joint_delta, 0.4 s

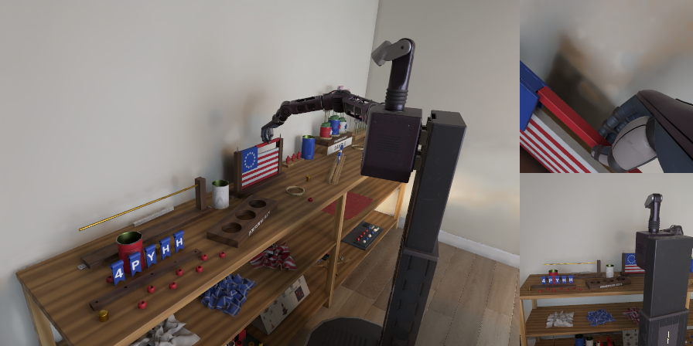R joints 100 48 -117 63 92 -42 29, 645 -345 226, -3 6 -100, 99 -16 -4, 7, tips 13 30 104, 17 49 105, 3 49 104, -10 47 101, -23 47 92. Torso joints 769. Base. Camera -4 1157 701, 38 -85 -37, -91 -42 3

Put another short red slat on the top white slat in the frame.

R476495507486504517494493t500518493i501487495m500498499r500497499 B500500500
